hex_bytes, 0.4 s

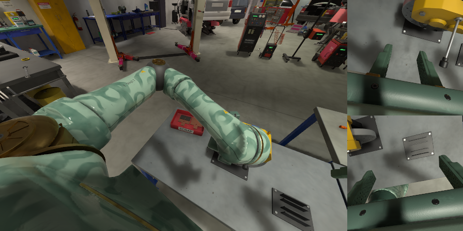R 480 325 78, 14 96 24, 87 0 -50, 110. L 179 390 213, 22 88 42, 88 0 -47, 44. Base. Camera 696, 0 71 70, 100 0 0

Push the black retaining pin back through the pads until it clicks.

8008008008008008000007C4BD57F97C57A084F99E800800800
